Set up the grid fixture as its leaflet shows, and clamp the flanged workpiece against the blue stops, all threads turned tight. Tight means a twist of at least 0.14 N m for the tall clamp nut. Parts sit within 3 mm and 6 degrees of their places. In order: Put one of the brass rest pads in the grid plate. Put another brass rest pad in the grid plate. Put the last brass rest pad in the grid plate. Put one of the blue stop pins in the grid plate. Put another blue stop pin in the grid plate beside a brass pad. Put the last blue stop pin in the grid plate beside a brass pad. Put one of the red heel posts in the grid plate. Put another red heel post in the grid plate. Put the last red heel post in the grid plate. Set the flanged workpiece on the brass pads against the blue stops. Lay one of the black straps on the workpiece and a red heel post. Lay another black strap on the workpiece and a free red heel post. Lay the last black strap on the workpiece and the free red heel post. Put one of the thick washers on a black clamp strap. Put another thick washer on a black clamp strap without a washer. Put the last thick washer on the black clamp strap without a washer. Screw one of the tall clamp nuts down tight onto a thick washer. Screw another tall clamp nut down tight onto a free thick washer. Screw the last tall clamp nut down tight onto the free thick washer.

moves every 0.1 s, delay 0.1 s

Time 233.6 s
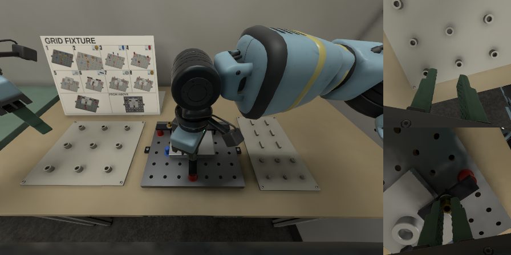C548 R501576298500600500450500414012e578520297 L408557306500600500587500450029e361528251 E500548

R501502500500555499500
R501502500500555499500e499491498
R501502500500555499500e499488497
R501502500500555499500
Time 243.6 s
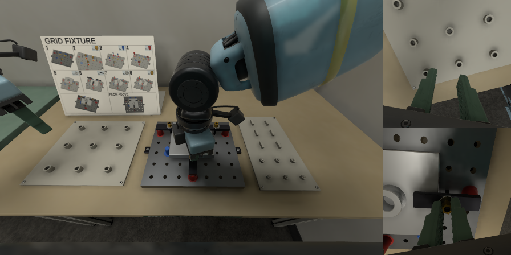C548 R501576298499600500528501404012e570489284 L408557306500600500587500450029e361528251 E500548

R500500500499499499508
R500500500500499500500
hold
R500500500500498500500
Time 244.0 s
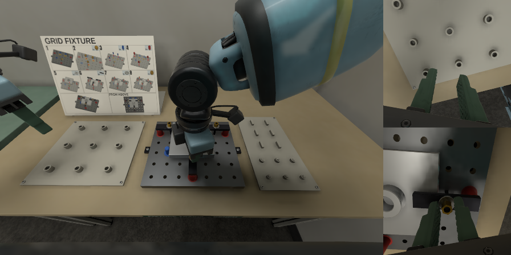C548 R501576298500600500529500404020e570489284 L408557306500600500587500450029e361528251 E500548

R500500500500482500500e508514509
R500500500500461500500
R501500500500449501500
R500500500500446501500
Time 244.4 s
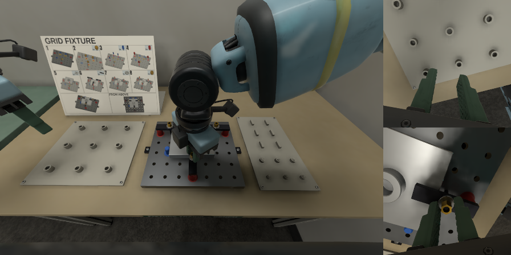C548 R501576298500600500563500422020e573494287 L408557306500600500587500450029e361528251 E500548

R500500500500446500500e505516508
R499500500500446500500
R499500500500446500500e504514507 L500500500
R500501500500446500500
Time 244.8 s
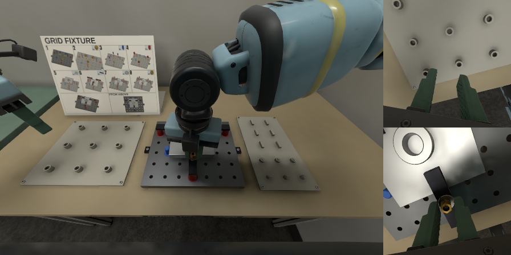C548 R501576298500600500600500491020e576502291 L408557306500600500587500450029e361528251 E500548

R500500500500446501500e503513505
R500500500499446501500
R500500500500446500500e502511504
R500500500500446500500
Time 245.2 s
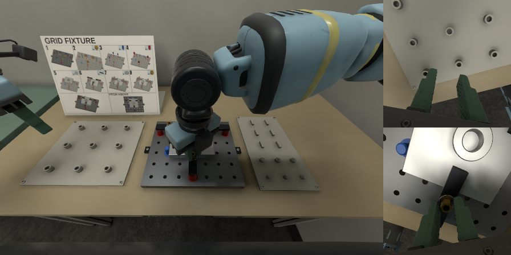C548 R501576298500600500575501566020e577508294 L409557306500600500587500450029e361528251 E500548

R500500500500446500500
R500500501500446500500e503512504
R500501500500446501500
R500500500500446501500e500510503
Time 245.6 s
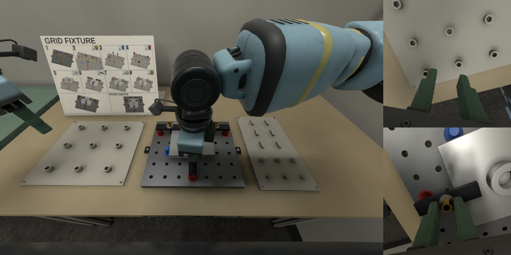C548 R501576298500600500495500600020e578515296 L409557306500600500587500450029e361528251 E500548

R500500500500446500500
R500500500500446500500e500507502
R500501500500446500500
R500500500500445501500
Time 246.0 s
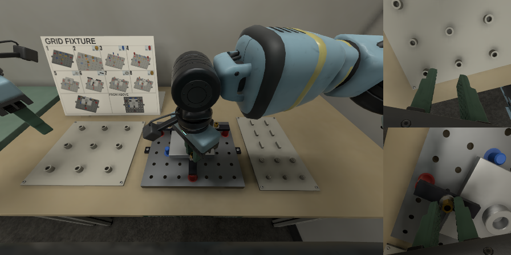C548 R501576298500600500432500573020e578518297 L409557306500600500587500450029e361528251 E500548

R500500500500445501500e500509502
R500500500500446500500
R499500499500446500500e499508502
R500500500500446500500e499504501
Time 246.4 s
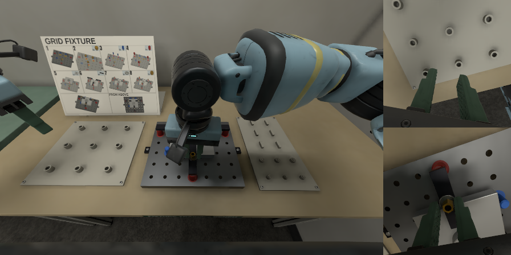C548 R501576298500600500400500500020e578522298 L409557306500600500587500450029e361528251 E500548

R500500500500446501500e501500500
R500500500500448501500
R500501500500465500500
R500500500500485500500
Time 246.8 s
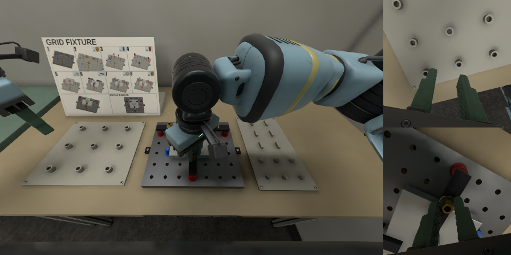C548 R501577299500600500427500431020e578525298 L409558306500600500587500450029e361529251 E500548

hold
hold
R500500500500500500480
hold
